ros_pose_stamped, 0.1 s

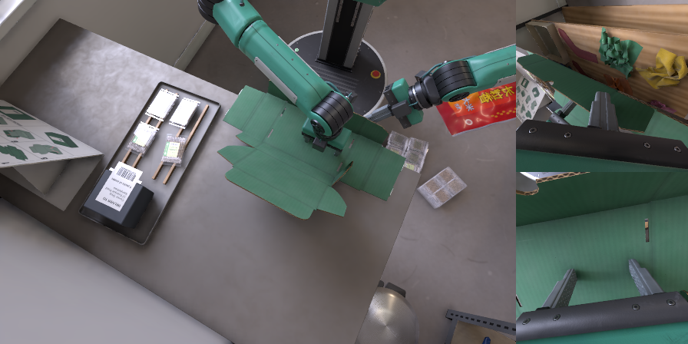R 607 115 796, -10 1 -100, 9 100 0, 80. L 504 205 828, 36 -63 -69, 38 77 -51, 0. Base. Camera 966 138 1588, -26 -19 -95, -41 91 -7
right_pose: {position: {x: 0.6070, y: 0.1151, z: 0.7957}, orientation: {x: -0.043, y: -0.998, z: -0.004, w: 0.048}}
right_gripper: {position: 0.0797}
left_pose: {position: {x: 0.5037, y: 0.2049, z: 0.8278}, orientation: {x: 0.125, y: 0.910, z: -0.314, w: 0.242}}
left_gripper: {position: 0.0000}
base: {forward: 0.0000, left: 0.0000, turn_left: 0.000}

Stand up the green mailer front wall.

right_pose: {position: {x: 0.6058, y: 0.1155, z: 0.7880}, orientation: {x: -0.041, y: -0.998, z: -0.008, w: 0.053}}
right_gripper: {position: 0.0798}
left_pose: {position: {x: 0.5005, y: 0.2417, z: 0.8181}, orientation: {x: 0.106, y: 0.916, z: -0.358, w: 0.148}}
left_gripper: {position: 0.0001}
